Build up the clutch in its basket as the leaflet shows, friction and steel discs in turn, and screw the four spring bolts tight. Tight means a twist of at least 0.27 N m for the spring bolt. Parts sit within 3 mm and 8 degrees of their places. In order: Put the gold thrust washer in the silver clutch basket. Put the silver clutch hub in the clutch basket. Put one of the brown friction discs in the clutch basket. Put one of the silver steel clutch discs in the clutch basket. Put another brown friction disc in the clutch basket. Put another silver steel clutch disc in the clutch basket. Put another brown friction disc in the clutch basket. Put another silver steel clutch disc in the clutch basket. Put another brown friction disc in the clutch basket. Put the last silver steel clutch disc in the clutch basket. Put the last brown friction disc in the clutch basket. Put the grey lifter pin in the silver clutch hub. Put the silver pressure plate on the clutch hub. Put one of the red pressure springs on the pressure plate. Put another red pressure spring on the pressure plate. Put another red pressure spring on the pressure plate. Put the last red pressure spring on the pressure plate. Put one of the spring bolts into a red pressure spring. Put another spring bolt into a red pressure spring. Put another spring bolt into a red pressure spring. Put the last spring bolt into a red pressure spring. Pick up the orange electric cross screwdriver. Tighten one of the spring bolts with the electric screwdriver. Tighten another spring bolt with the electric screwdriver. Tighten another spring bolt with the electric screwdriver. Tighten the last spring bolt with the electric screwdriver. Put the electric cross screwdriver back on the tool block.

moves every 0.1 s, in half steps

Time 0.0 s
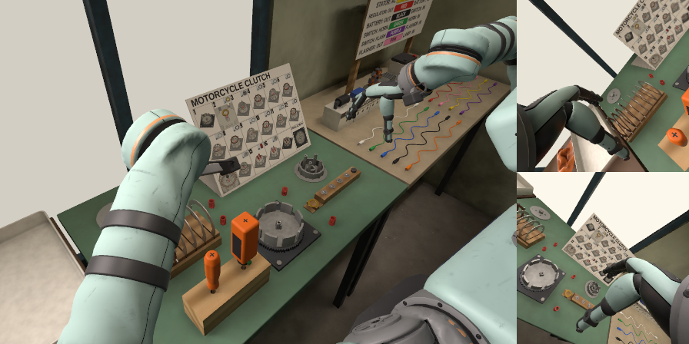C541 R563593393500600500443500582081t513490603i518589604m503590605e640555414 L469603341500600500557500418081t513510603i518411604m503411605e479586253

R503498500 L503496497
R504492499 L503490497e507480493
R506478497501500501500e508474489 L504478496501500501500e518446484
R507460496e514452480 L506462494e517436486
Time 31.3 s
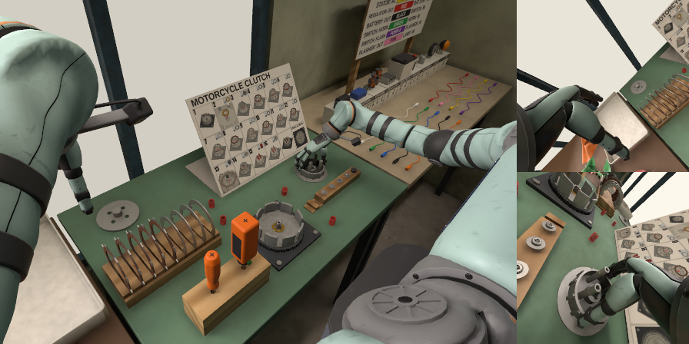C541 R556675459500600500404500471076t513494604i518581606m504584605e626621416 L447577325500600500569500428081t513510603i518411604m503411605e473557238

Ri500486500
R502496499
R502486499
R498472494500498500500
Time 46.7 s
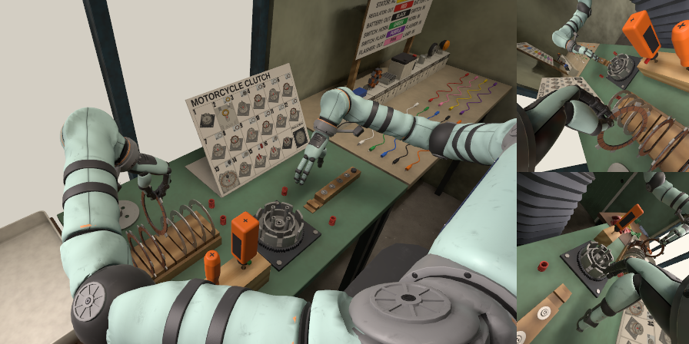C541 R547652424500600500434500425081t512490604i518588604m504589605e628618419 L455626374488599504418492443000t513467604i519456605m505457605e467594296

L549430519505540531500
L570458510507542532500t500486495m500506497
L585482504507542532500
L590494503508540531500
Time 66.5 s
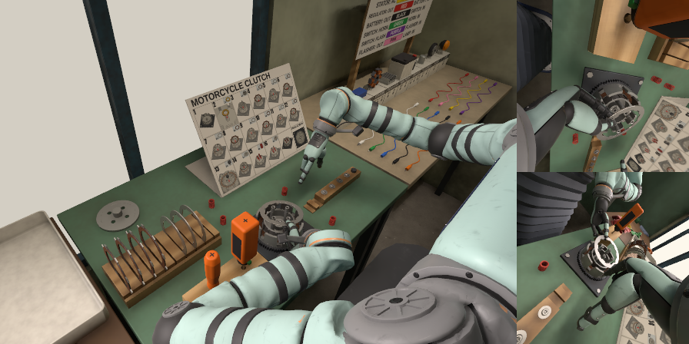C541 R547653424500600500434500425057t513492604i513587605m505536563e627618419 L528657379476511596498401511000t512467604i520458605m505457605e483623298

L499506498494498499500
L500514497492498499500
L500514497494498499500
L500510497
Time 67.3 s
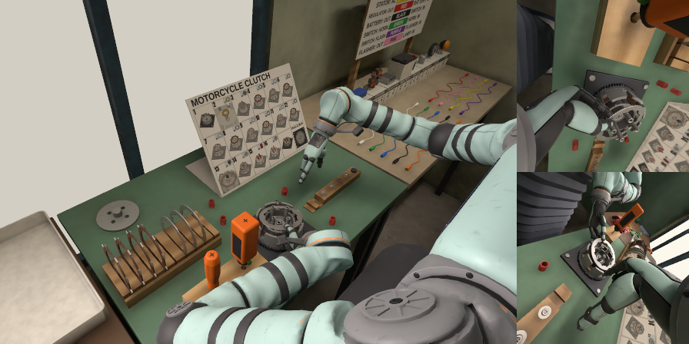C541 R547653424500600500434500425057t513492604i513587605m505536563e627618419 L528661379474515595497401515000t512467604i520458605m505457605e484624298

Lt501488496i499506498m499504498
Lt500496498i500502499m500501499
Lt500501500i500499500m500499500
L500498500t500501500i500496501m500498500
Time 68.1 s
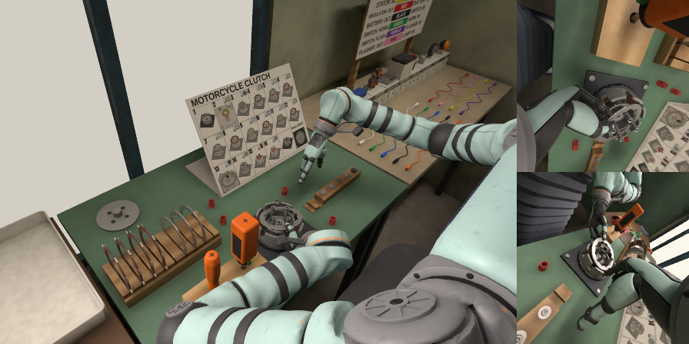C541 R547653424500600500434500425057t513492604i513587605m505536563e627618419 L528661379474515595497401515004t512472604i520454606m505457603e484623299

Lt501506500i500489500m500483502
Lt500502500i500493500m501482503
L501500492t500499500m501481504
L510492456i500498500m501480505
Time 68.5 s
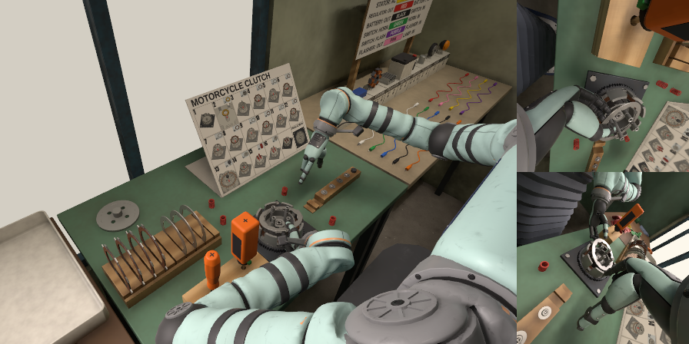C541 R547653424500600500434500425057t513492604i513587605m505536563e627618419 L529660377474516595497401515018t513476604i520446605m505446604e484623298

L515480427i500499500m501481504
L512464436m500500501
L509458461m500508499
L505472484m500510499
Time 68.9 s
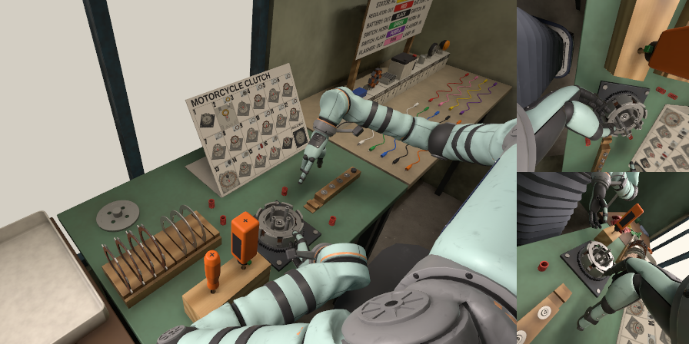C541 R547652424500600500434500425057t513492604i513587605m505536563e627618419 L531653366475515595496401515020t513476604i520445605m506441606e483626291

hold
hold
L500498497
L499494498
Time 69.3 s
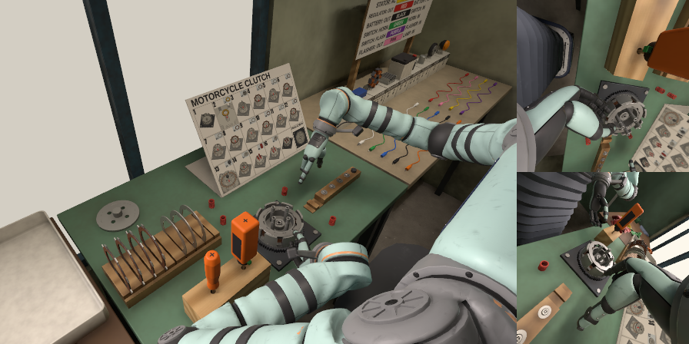C541 R547653424500600500434500425057t513492604i513587605m505536563e627618419 L531653366474515595497401515018t513476604i520445605m506445605e483626291

L490478510498494494500
R498496494 L478460524497484485500
R483496480498502501500 L467440539493476478500
R467498462496504505500 L455426550493472473500
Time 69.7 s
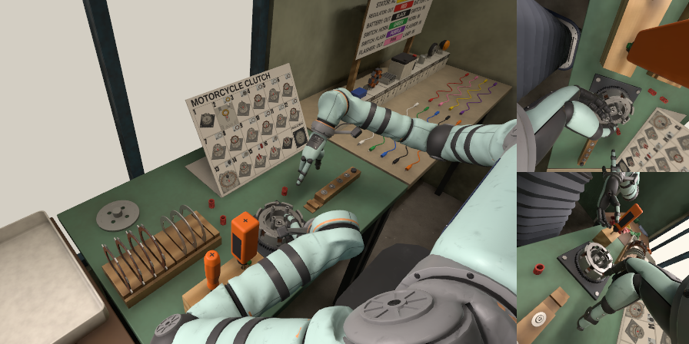C541 R544652421500600499433499425057t513492604i513587605m505536563e626619418 L525643373464523590481403517018t513476604i520445605m506445605e483624294

R448498444495504506500 L453420554494470472500
R436496428493506508500 L452418553493468470500
R431496420492506509500 L448420551492468469500
R431496420492506509500 L447422546493466468500
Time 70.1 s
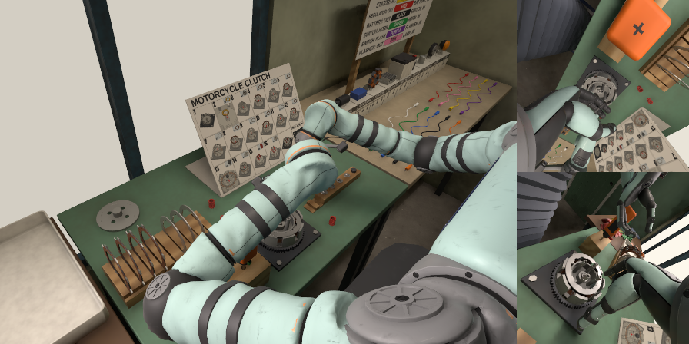C541 R530653405494600493431491428057t513492604i513587605m505536563e617625413 L512627384450539578455412515018t513476604i520445605m506445605e480614305

R430496422492506509500e446532460 L445432533492464466500
R435498426492506509500 L442446516491464464500
R454506444493504508500 L440462497491462464500
R473512467496502505500 L439476481491462464500
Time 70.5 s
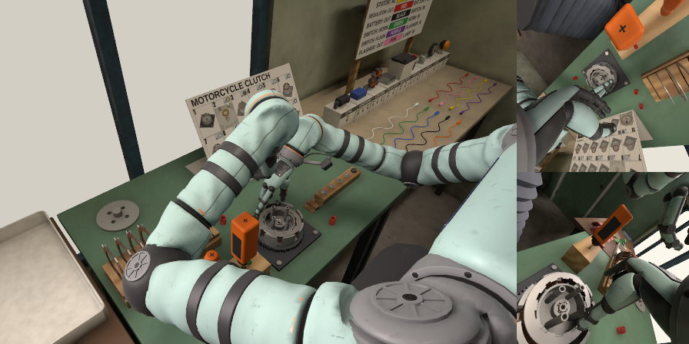C541 R517654392489599488429483432057t513492604i513587605m505536563e607631405 L499617386444558559430429504018t513476604i520445605m506445605e475602308

R491512484 L441492467491462464500
R499506496 L441504457491462464500
L437514455491464464500e482510446
L436520458490464463500e488514447
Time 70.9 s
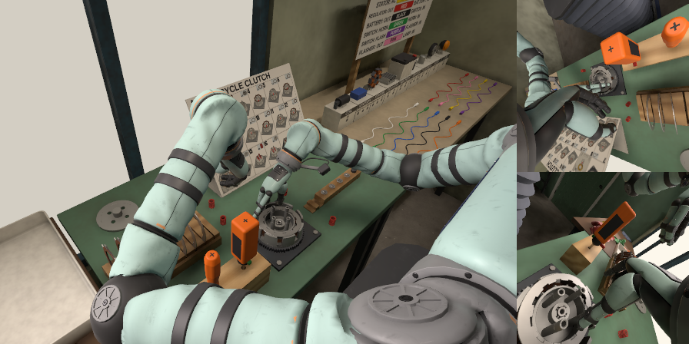C541 R516655391488599488429483432057t513492604i513587605m505536563e606632404 L485620376450577538414451485018t513476604i520445605m506445605e470601297

L434524462488462464500e491510454
L433528467489462466500
L432536476489462466500
L431540481488462464500
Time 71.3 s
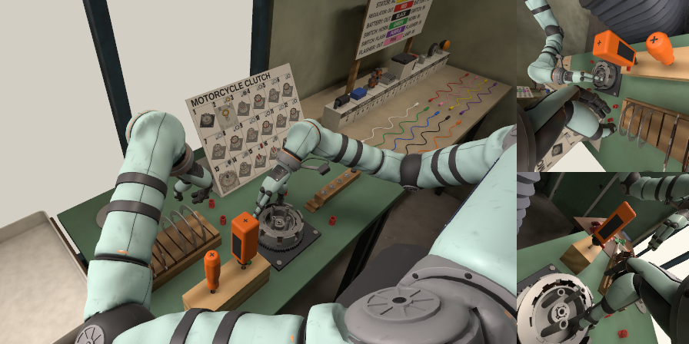C541 R516655391488599488429483432057t513492604i513587605m505536563e606632404 L470628369466592518411475462018t513476604i520445605m506445605e468603288

L432542486488462464500
L432544488489462466500
L432546488491464467500
L434544489492466469500
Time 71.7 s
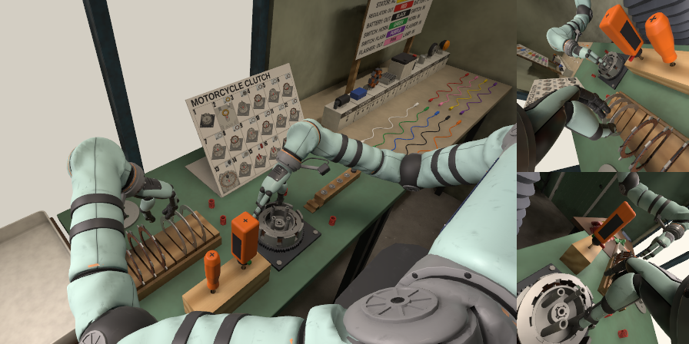C541 R516655391488599488429483432057t513492604i513587605m505536563e606632404 L455639366490599504421495439018t513476604i520445605m506445605e469605287

L454532492493474478500
L475518496496484488500
L489506498496492495500
L496500498499498498500
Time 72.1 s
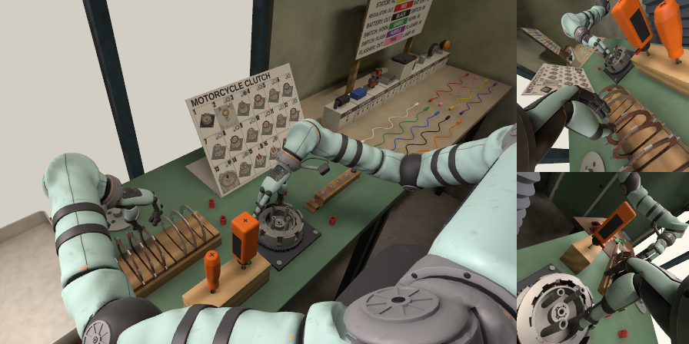C541 R516655391488599488429483432057t513492604i513587605m505536563e606632404 L449643365500600500428500431018t513476604i520445605m506445605e469605290

hold
hold
hold
hold
R502510499
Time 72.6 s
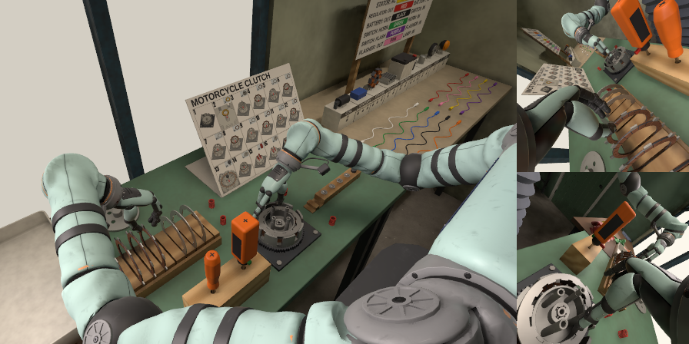C541 R516656391488599488429483432057t513492604i513587605m505536563e606632404 L449644365500600500428500431018t513476604i520445605m506445605e469605290

R502526499
R502532499
R498534501
R496522505
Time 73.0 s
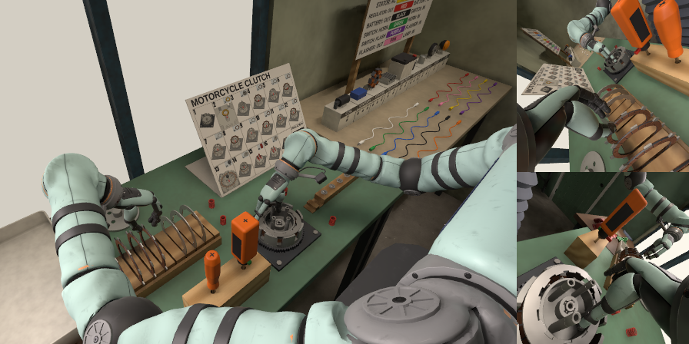C541 R516663391488599488429483432057t513492604i513587605m505536563e606634402 L449644365500600500428500431018t513476604i520445605m506445605e469605290

R493508510501500502500
R494500512
R497496510
R499496508
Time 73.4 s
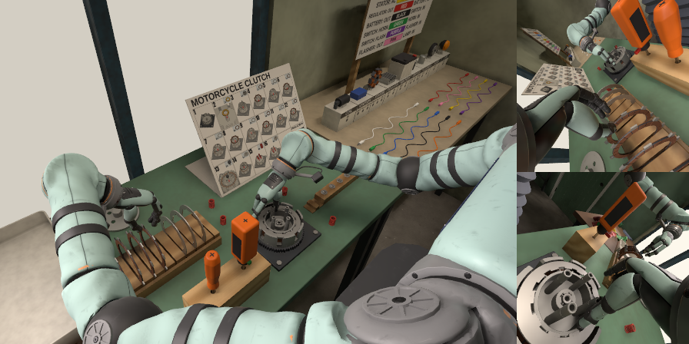C541 R514664393488598488429483432057t513492604i513587605m505536563e605633402 L449643365500600500428500431018t513476604i520445605m506445605e469605290

R499496508t500499500
R499490508
R500482507
R501476504t497498499
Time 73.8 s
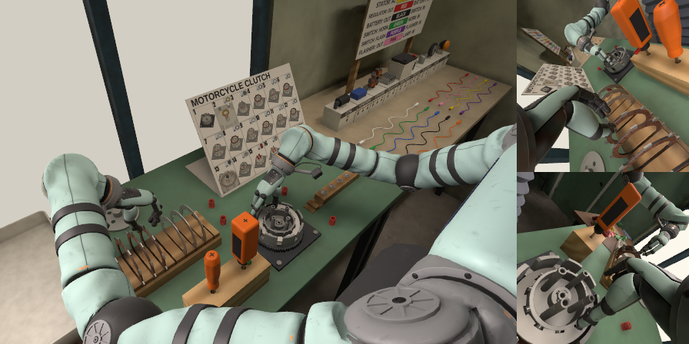C541 R513661395488599488429483432058t513491604i513587605m505536563e604632403 L449644365500600500428500431018t513476604i520445605m506445605e469605290

R503476500
R503482498
R502488499
hold
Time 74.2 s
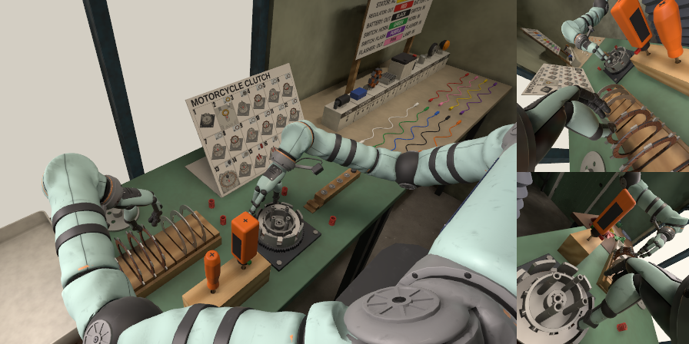C541 R513659395487599488429483432058t512491604i513587605m505536563e604631404 L449643365500600500428500431018t513476604i520445605m506445605e469605290

hold
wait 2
R509502488
R515508479
R513516480
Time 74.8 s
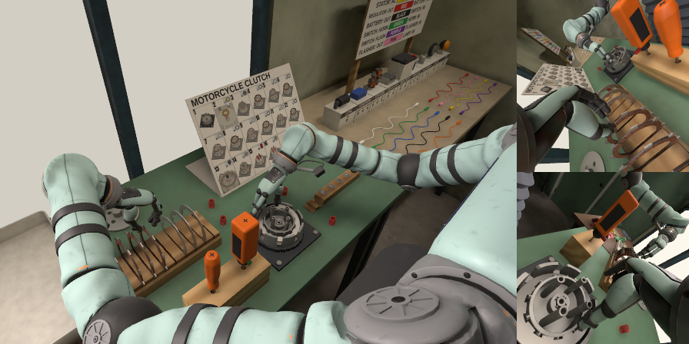C541 R515660393488599488429483432058t512491604i513587605m505536563e606632403 L449644365500600500428500431018t513476604i520445605m506445605e469605290

R509522486
R501518494
R495508506
R492502513
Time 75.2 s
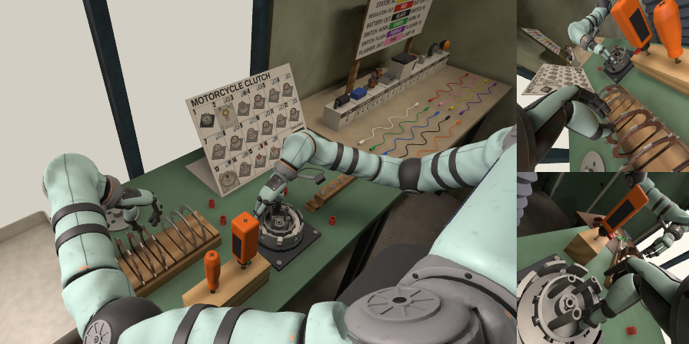C541 R515664392488599488429483432058t512491604i513587605m505536563e606633402 L449643365500600500428500431018t513476604i520445605m506445605e469605290

R494498512
R498496511
R501494512
R501488512t494497499
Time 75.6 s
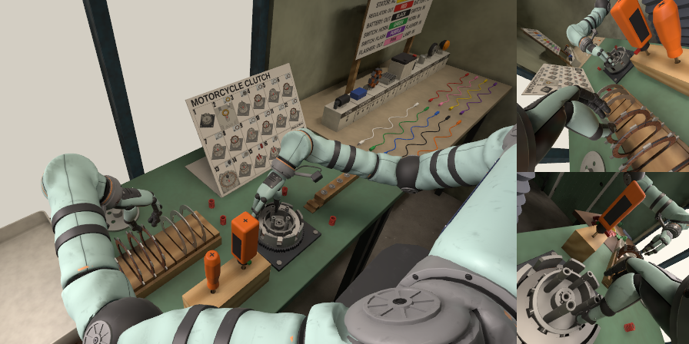C541 R514664394488598488429483432054t518495605i513587605m505536563e605632403 L449643365500600500428500431018t513476604i520445605m506445605e469605290

R500480510t493495498
R501476504t495496499
R502476499t500499500
R503480498
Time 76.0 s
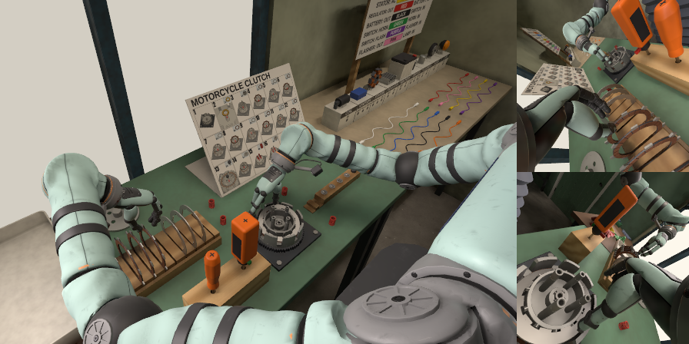C541 R513660395488599488429483432059t511490603i513587605m505536563e604631404 L449644365500600500428500431018t513476604i520445605m506445605e469605290

R503488498
hold
hold
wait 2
R509502488e503510490
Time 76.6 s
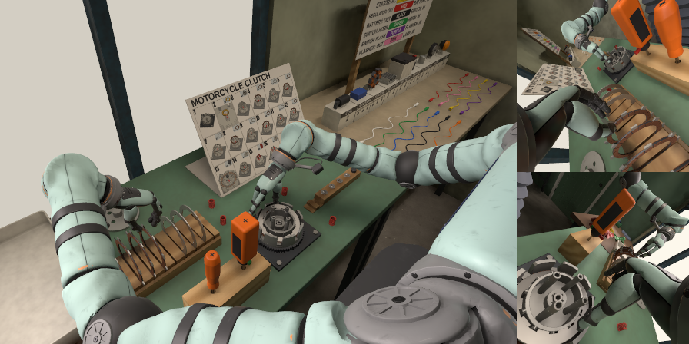C541 R513659395488599488429483432058t512491604i513587605m505536563e604630405 L449644365500600500428500431018t513476604i520445605m506445605e469605290

R515508479
R512516479
R508522484
R501518494
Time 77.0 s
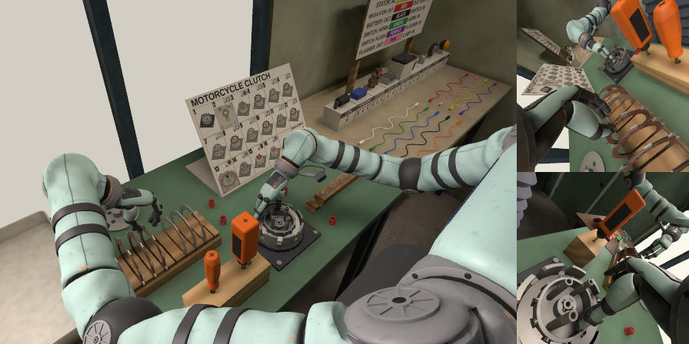C541 R516663391488599488429483432058t512491604i513587605m505536563e606634402 L449643365500600500428500431018t513476604i520445605m506445605e469605290

R495510506
R494502512
R495496514
R497496512
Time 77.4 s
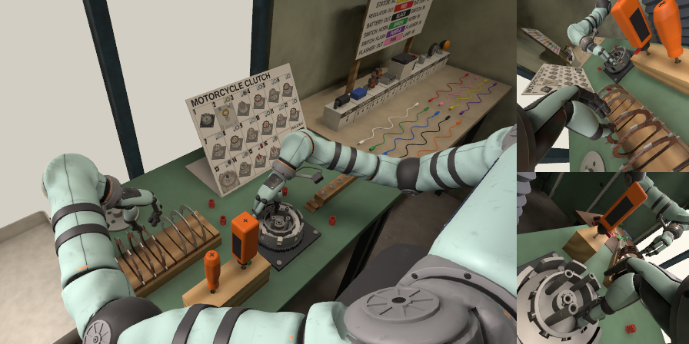C541 R514664393488598488429483432056t516493604i513587605m505536563e605633402 L449643365500600500428500431018t513476604i520445605m506445605e469605290

R500494513
R501488512t494497499
R502480509t492496498
R501476504
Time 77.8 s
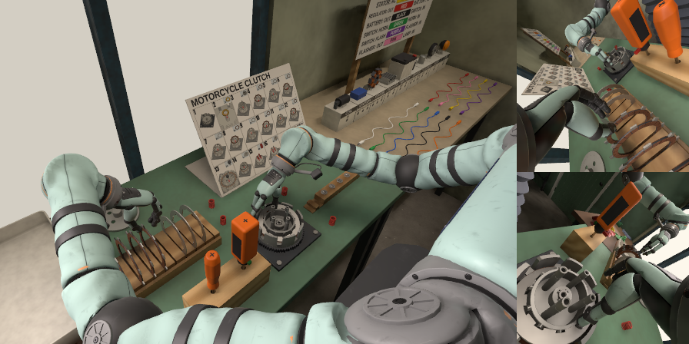C541 R513662395488598488429483432057t513492604i513587605m505536563e604632403 L449644365500600500428500431018t513476604i520445605m506445605e469605290

R502476499t499499500
R503482498t501500500
R503488498
hold
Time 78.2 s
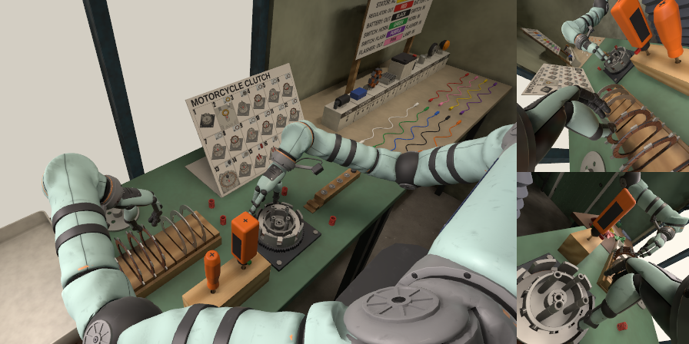C541 R513659395487599488429483432058t512491604i513587605m505536563e604631404 L449643365500600500428500431018t513476604i520445605m506445605e469605290

hold
hold
hold
R509502488
R515508479
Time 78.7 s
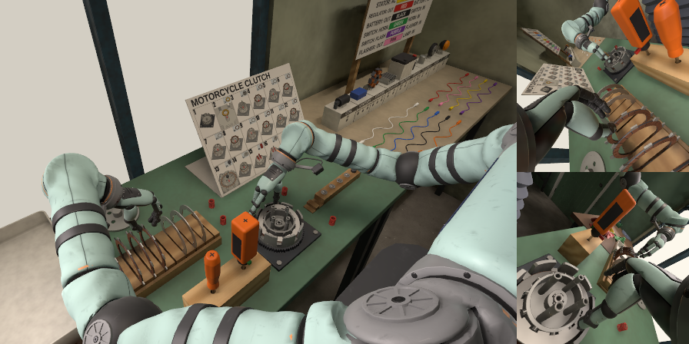C541 R514659394488599488429483432058t512491604i513587605m505536563e605631404 L449644365500600500428500431018t513476604i520445605m506445605e469605290

R513516480
R508522484
R501518494
R495510506
